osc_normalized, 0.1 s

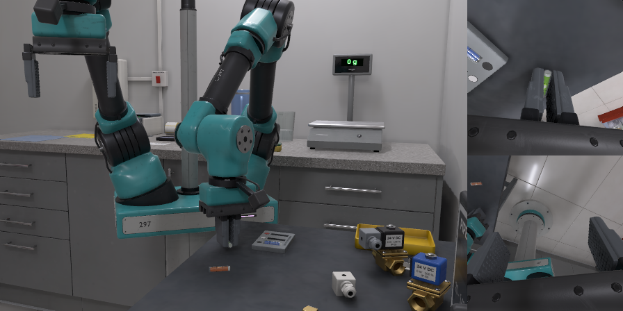R 677 -302 1158, 0 0 -100, 0 -100 0, 94. L 597 -48 884, 1 0 -100, 10 -100 0, 8. Camera 1357 -261 1157, -95 28 -15, 28 96 0

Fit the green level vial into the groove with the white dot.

[0.000, 0.000, 0.000, 0.000, 0.000, 0.000, -1.00, 0.000, 0.052, 0.041, 0.000, -0.001, 0.106, 1.00]
